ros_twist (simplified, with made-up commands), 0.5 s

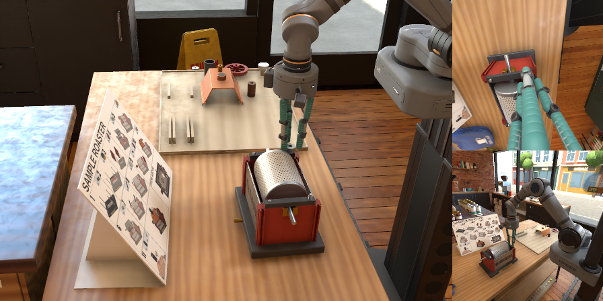R 452 210 172, -1 0 -100, -80 -61 1, 29. Base. Camera 743 1319 877, -10 -83 -54, -99 11 2

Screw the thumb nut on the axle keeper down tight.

twist: {linear: {x: 0.001, y: 0.000, z: 0.000}, angular: {x: 0.03, y: -0.01, z: 2.22}}
gripper: {position: 0.029}
cmd_vel: {linear: {x: 0.000, y: 0.000}, angular: {z: 0.000}}
